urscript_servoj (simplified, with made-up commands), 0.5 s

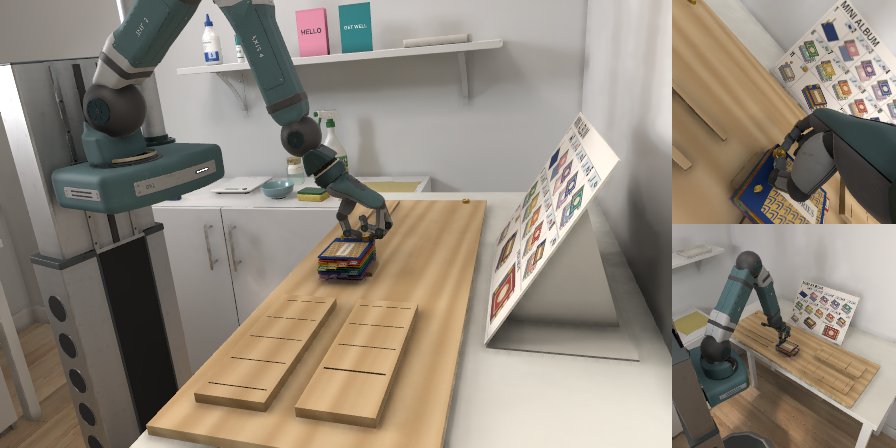R joints -20 36 127 -17 0, 498 176 57, -5 -2 -100, 94 35 -5, 4, tips 18 33 107, 19 60 109, 6 45 69. Torso joints 723. Base. Camera 992 -649 414, -53 79 -31, 84 53 -9
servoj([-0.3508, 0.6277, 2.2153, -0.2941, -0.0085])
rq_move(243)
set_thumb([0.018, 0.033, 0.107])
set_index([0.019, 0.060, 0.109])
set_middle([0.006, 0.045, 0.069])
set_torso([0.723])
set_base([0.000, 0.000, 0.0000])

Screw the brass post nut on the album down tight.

servoj([-0.3498, 0.6305, 2.2142, -0.2939, -0.0097])
rq_move(228)
set_thumb([0.015, 0.030, 0.106])
set_index([0.022, 0.065, 0.108])
set_middle([0.006, 0.045, 0.068])
set_base([0.000, 0.000, 0.0002])
